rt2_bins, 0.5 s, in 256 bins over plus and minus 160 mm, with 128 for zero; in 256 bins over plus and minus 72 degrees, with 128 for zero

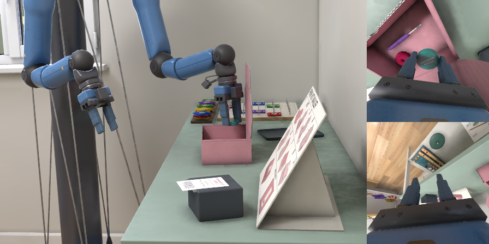R 393 -235 142, 47 0 -88, 0 100 0, 40. L 526 197 106, 13 -1 -99, 4 100 0, 49. Base. Camera 1821 -1347 517, -69 70 -20, 72 70 -4

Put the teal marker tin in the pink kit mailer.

0 128 128 128 128 128 128 146 135 125 70 128 128 128 134 128 128 128
